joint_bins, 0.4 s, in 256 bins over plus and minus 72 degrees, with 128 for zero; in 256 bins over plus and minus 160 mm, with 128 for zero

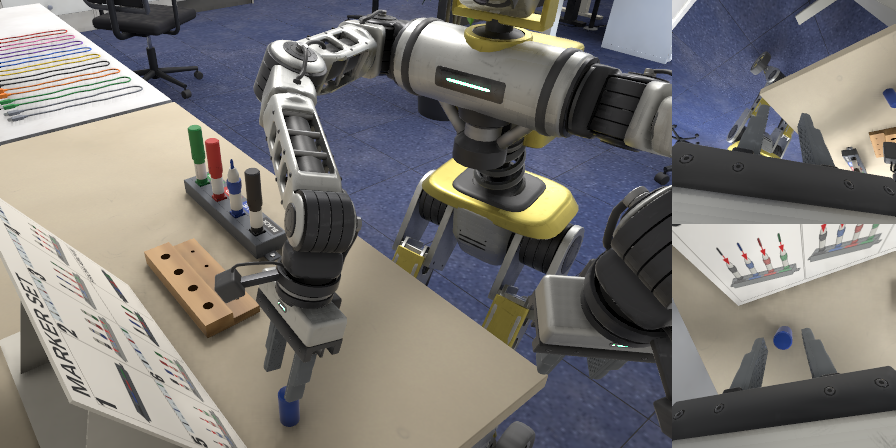R joints 98 -10 -110 49 -84 75 -106, 567 54 79, 24 -7 -97, -27 -96 0, 42. L joints 111 51 -104 70 -59 109 58, 453 322 210, -31 -22 -92, 58 -82 0, 35. Torso joints 342. Base. Camera 854 387 601, -62 -54 -57, -66 75 1

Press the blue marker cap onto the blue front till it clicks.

125 126 127 126 127 126 129 97 128 128 128 128 128 128 128 82 128 128 128 128
